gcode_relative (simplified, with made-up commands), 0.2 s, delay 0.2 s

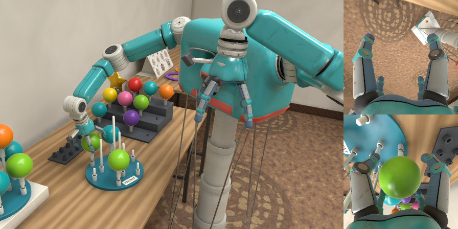R 437 -372 886, -34 -14 -93, -30 -92 25, 108, tips 0 -62 123, 60 0 123, 0 60 124, -60 0 123. L 440 331 1324, 0 0 -100, 0 -100 0, 126, tips 0 73 123, 73 0 123, 0 -73 123, -73 0 123. Base. Camera 934 735 1602, -59 -68 -43, -78 62 7

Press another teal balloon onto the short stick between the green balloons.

T1 G91 G1 X5.7 Y-4.5 Z28.6 A0.0 B0.0 C0.0 S112.1
